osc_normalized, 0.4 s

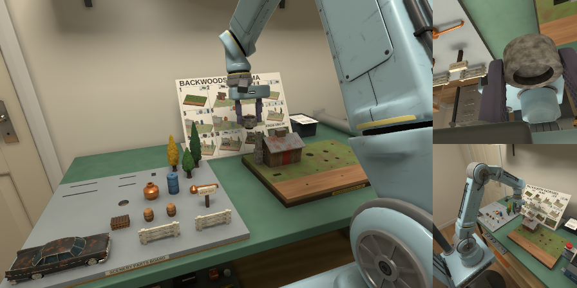R 521 7 185, -21 1 -98, -8 -100 0, 43. Base. Camera -37 245 370, 88 -26 -39, -29 -96 -3

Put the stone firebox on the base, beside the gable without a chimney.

[0.073, -0.599, 0.030, 0.008, -0.003, -0.272, -0.07, 0.000, 0.000, 0.000]
